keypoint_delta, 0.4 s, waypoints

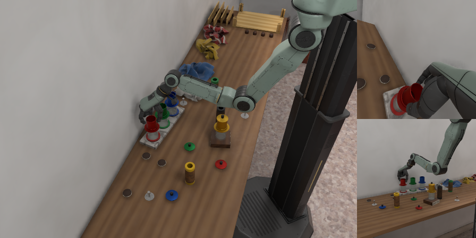R -170 1191 1198, -1 100 0, -98 -1 -18, 35, tips 20 19 149, 20 92 150, 8 54 77, -13 52 68. Base. Camera 2180, -2 70 71, 100 3 0

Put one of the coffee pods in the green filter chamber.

R504471488514501501486500497t500491500i500509500m499499511r500497511 B500500500
